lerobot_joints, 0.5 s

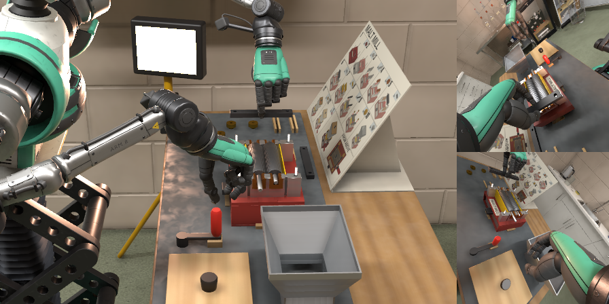R joints -27 82 44 132 89 -63 3, 414 -270 202, 0 0 -100, 82 57 0, 18, tips 15 31 124, 23 63 125, 6 64 125, -10 40 66, -21 39 60. L joints 116 44 -111 93 133 -58 -57, 509 94 186, -1 0 -100, 1 100 0, 5, tips 15 -34 124, 16 -61 124, 7 -45 62, -10 -43 56, -22 -42 51. Torso joints 215. Base. Camera 385 -1299 858, 3 87 -49, 100 -4 0
{"right_j1.pos": -27.1, "right_j2.pos": 82.4, "right_j3.pos": 43.8, "right_j4.pos": 132.1, "right_j5.pos": 88.6, "right_j6.pos": -62.7, "right_j7.pos": 3.0, "right_grip.pos": 19, "right_thumb_x.pos": 15.2, "right_thumb_y.pos": 30.8, "right_thumb_z.pos": 124.3, "right_index_x.pos": 23.4, "right_index_y.pos": 63.4, "right_index_z.pos": 125.0, "right_middle_x.pos": 5.7, "right_middle_y.pos": 63.7, "right_middle_z.pos": 125.0, "right_ring_x.pos": -10.1, "right_ring_y.pos": 40.2, "right_ring_z.pos": 65.9, "right_little_x.pos": -21.1, "right_little_y.pos": 38.8, "right_little_z.pos": 59.5, "left_j1.pos": 116.3, "left_j2.pos": 44.5, "left_j3.pos": -111.2, "left_j4.pos": 92.5, "left_j5.pos": 132.9, "left_j6.pos": -57.5, "left_j7.pos": -56.8, "left_grip.pos": 5, "left_thumb_x.pos": 15.1, "left_thumb_y.pos": -33.5, "left_thumb_z.pos": 123.6, "left_index_x.pos": 15.6, "left_index_y.pos": -61.2, "left_index_z.pos": 124.0, "left_middle_x.pos": 6.5, "left_middle_y.pos": -45.4, "left_middle_z.pos": 62.4, "left_ring_x.pos": -10.1, "left_ring_y.pos": -43.0, "left_ring_z.pos": 55.8, "left_little_x.pos": -22.0, "left_little_y.pos": -42.1, "left_little_z.pos": 51.1, "t1.pos": 215.1, "forward.pos": 0.0, "left.pos": 0.0, "turn_left.pos": 0.0}

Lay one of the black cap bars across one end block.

{"right_j1.pos": -27.1, "right_j2.pos": 82.4, "right_j3.pos": 43.7, "right_j4.pos": 132.0, "right_j5.pos": 88.6, "right_j6.pos": -62.6, "right_j7.pos": 3.0, "right_grip.pos": 19, "right_thumb_x.pos": 15.2, "right_thumb_y.pos": 31.3, "right_thumb_z.pos": 124.3, "right_index_x.pos": 23.3, "right_index_y.pos": 63.3, "right_index_z.pos": 125.0, "right_middle_x.pos": 5.8, "right_middle_y.pos": 63.7, "right_middle_z.pos": 124.9, "right_ring_x.pos": -10.2, "right_ring_y.pos": 40.2, "right_ring_z.pos": 66.0, "right_little_x.pos": -21.6, "right_little_y.pos": 38.7, "right_little_z.pos": 59.9, "left_j1.pos": 113.3, "left_j2.pos": 40.8, "left_j3.pos": -111.8, "left_j4.pos": 91.3, "left_j5.pos": 131.8, "left_j6.pos": -53.2, "left_j7.pos": -56.3, "left_grip.pos": 0, "left_thumb_x.pos": 16.5, "left_thumb_y.pos": -47.4, "left_thumb_z.pos": 118.8, "left_index_x.pos": 17.7, "left_index_y.pos": -48.3, "left_index_z.pos": 119.5, "left_middle_x.pos": 6.5, "left_middle_y.pos": -45.5, "left_middle_z.pos": 62.6, "left_ring_x.pos": -10.2, "left_ring_y.pos": -43.3, "left_ring_z.pos": 55.6, "left_little_x.pos": -21.3, "left_little_y.pos": -41.3, "left_little_z.pos": 50.9, "t1.pos": 215.5, "forward.pos": 0.0, "left.pos": 0.0, "turn_left.pos": 0.0}
